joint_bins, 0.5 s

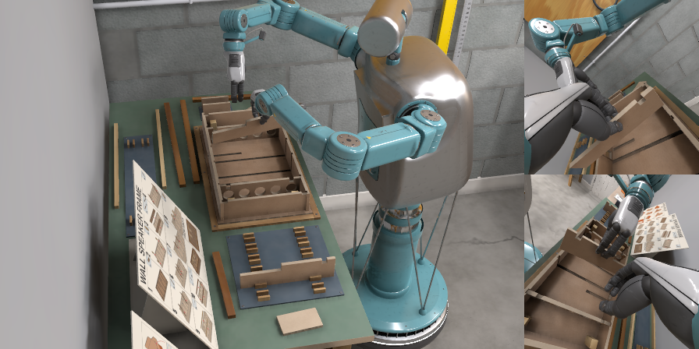R joints 119 37 -87 87 114 -80 -25, 529 -140 198, -4 -20 -98, 21 96 -20, 20, tips 15 29 124, 21 64 125, 4 64 125. L joints 113 33 -92 104 115 -39 -15, 481 -31 175, 1 -29 -96, -17 94 -29, 3, tips 16 -37 124, 21 -54 125, 5 -55 125. Torso joints 220. Base. Camera 774 1548 1197, -15 -78 -61, -98 18 1

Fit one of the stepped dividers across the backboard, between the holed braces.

122 46 133 23 128 97 71 53 128 128 128 128 128 128 128 128 128 105 112 144 104 145 108 78 0 128 128 128 128 128 128 128 128 128 128 128 128 128
